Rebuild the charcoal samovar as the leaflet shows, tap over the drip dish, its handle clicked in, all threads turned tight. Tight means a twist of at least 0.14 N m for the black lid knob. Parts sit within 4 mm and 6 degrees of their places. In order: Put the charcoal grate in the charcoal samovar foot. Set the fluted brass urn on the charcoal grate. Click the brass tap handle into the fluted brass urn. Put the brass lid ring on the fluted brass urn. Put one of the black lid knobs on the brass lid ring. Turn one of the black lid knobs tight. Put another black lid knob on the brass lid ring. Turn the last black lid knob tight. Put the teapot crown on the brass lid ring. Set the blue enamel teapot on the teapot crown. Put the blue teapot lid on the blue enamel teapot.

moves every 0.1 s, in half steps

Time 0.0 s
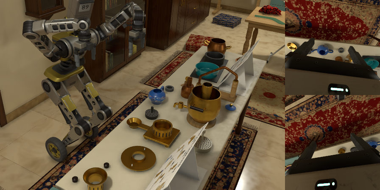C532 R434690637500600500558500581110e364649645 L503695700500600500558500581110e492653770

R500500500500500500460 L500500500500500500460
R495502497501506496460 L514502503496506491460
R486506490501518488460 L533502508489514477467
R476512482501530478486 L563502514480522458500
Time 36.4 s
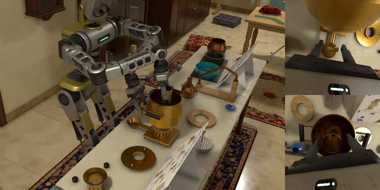C532 R541698577525597496484500401085e461663556 L513730593537590478451499413058e527656663

hold
R500498500
hold
hold
R498478500 L495482503502500500500
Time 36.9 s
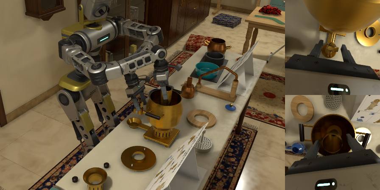C532 R541698577525597496485500401085e462663556 L513730593537590478451499413058e527656663

R492454500500500498500 L490462508
R479436493499494496500 L486448515502504500500e503462511
R466436481499488496500 L485450527501512502500e513462524
R444462459500480492500 L488468555505530505500e535470556
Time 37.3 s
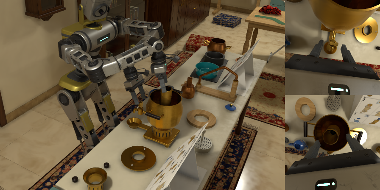C532 R537686575528596497489500401085e458658554 L510720596535591478447500415058e528649666

R428498443500474485511 L497492586508546510490e551482585
R423530437501478482500 L506510600511552513500
R426546440501484480500 L514520600514552512500
R436562443501492480500 L523526599514552510500
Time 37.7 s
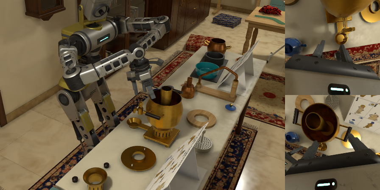C532 R521690563540592502505500400096e434664543 L511721616520595475421500439048e539647686

R444572443501500480500 L531530597514550510500
R455582443502502482500 L541530593515546508500
R465586442501500486500 L545530590515544506500
R474588440501496490500 L550530589516544504500e504508590
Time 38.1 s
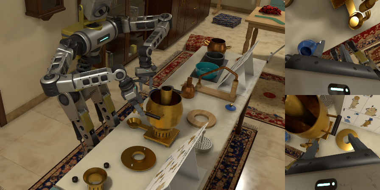C532 R511707551552585503505500400096e412671541 L519727636506598480405500470048e545650709

R481590437500492492500 L554530588516544504500e497502584
R487592439502490492500 L557528586514544501500
R492594440501488494500 L557528586514544501500
R499598448499488496500 L556526588513546499500
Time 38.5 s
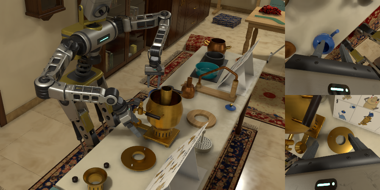C532 R508726538556582507512500401096e406675543 L531733654499599489400500502048e543652727

R504600458499488498500 L556524588513546497500
R507586473500492500500 L554524588513548497500
R508566485500496500500e524520504 L551528585511548497500e481504553
R503536495 L541534568507538498500e484508537
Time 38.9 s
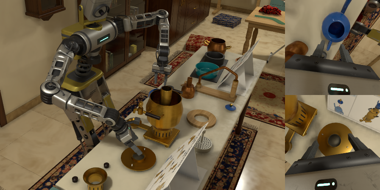C532 R509745531557582511519501402096e411682544 L543739673499600498407500536048e539654740

R502510499 L528532546505526497500e490520522
L513520524504514499500
L504508507
hold
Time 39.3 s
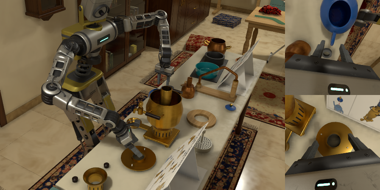C532 R509746531557582511519500402096e411682543 L547743680500600501412499547048e538657744

hold
R501520502500498500489
R503540503
R507554504
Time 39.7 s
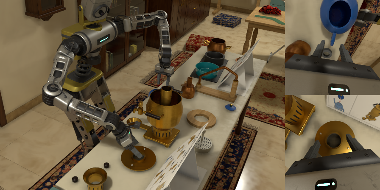C532 R510750531557582511519500402085e412684544 L547743679500600501412499547048e538657743

R510554502
R506544501
R504526501
R502512500
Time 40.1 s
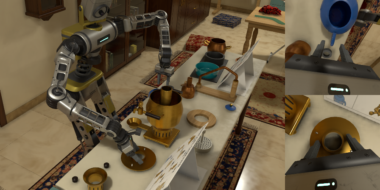C532 R511759532557582511519500402085e416689545 L547743679500600501412499547048e538657743

hold
hold
R500502500500500502460 L500500500
R500502500500500502460
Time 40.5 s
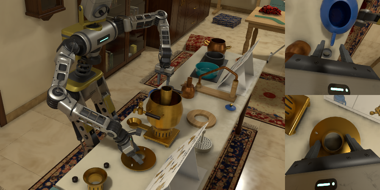C532 R511760532556582511520500402068e416689545 L547743679500600501412499547048e538657743

R500502500500500500460
R500502500500500500490
R500502500500500500490
R500502500500500500490
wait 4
R499474498
R495444495500502500500
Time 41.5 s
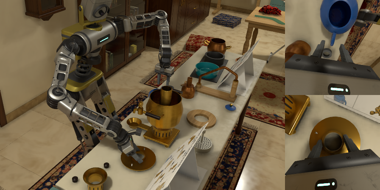C532 R511759532556582511520500402068e415688545 L547743679500600501412499547048e538657743

R494408484
R487394478500502500500
R485390471500504500500
R485392471500504500500
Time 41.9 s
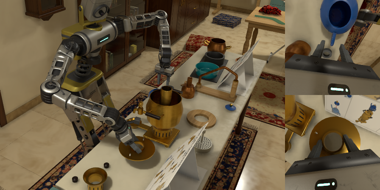C532 R508738527556582510517500402068e410680543 L547743679500600501412499547048e538657743

R484392473500504500500
R487392478500504498500e487460495
R495390486501506496500
R502390499
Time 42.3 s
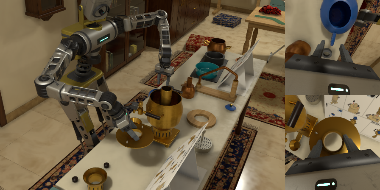C532 R506716523557582508514500401068e406672542 L547743679500600501412499547048e538656743

R515396522500504494500
R527402540500504492500
R536414554500502492500
R545424565502500490500
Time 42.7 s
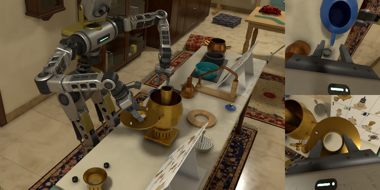C532 R511695530560579506511500401068e409668541 L547743679500600501412499547048e538656743

R549434574502500492500
R552442581500500492500
R553450584500498492500
R553458585
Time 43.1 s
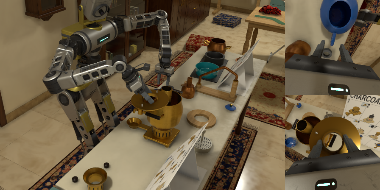C532 R522683547565576507511499401068e419667541 L547743679500600501412499547048e538656743

R555466586500496498500e566484506
R556476590500496502500e576482511 Le499504504
R556490590500496506500e582482517
R554500588499494510500e589488524
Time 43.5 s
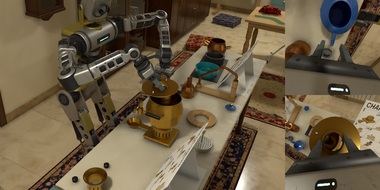C532 R534678565563577509514500401068e435663543 L547744679500600501412499547048e538657743

R545504575497494512500
R531508555497494512500
R517504529
hold
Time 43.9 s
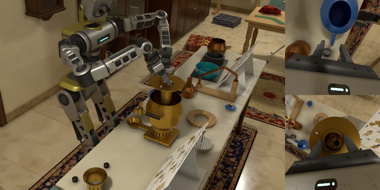C532 R542680578556582510518500402068e448661548 L547743679500600501412499547048e538657743

hold
hold
R500514500
R502528500
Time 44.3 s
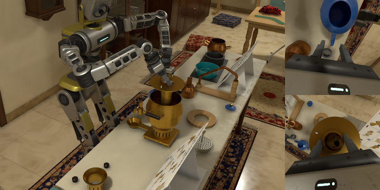C532 R542681578557582510518500402068e448662548 L547743679500600501412499547048e538657743

R500532498
R499526498500500500500
R498536500
R500548502
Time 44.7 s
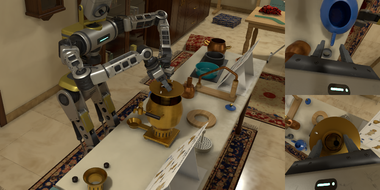C532 R542688577557582510518500402068e447666547 L547743679500600501412499547048e538657743

R500556502
R500552500
R498536500
R498520500
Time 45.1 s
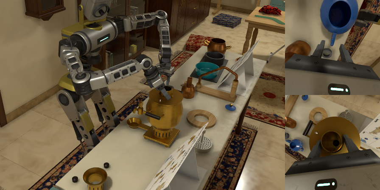C532 R542699578556582510518500402068e445671547 L547743679500600501412499547048e538657743

hold
hold
hold
R500504500500500502520
hold
